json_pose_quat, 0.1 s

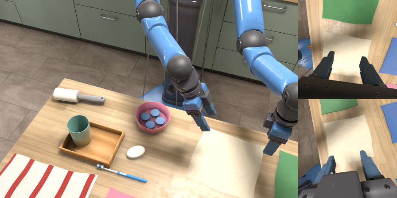R 611 264 1082, 5 53 -85, 100 -8 0, 61. L 627 467 1077, 0 0 -100, 100 -8 0, 61. Camera 1212 264 1863, -61 -21 -77, -33 94 1
{"right": {"position": [0.611, 0.264, 1.082], "rotation": [0.186, -0.707, -0.651, -0.204], "gripper": 0.061}, "left": {"position": [0.627, 0.467, 1.077], "rotation": [0.000, 0.736, 0.677, -0.001], "gripper": 0.061}}

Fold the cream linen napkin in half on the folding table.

{"right": {"position": [0.610, 0.264, 1.063]}, "left": {"position": [0.626, 0.467, 1.058]}}
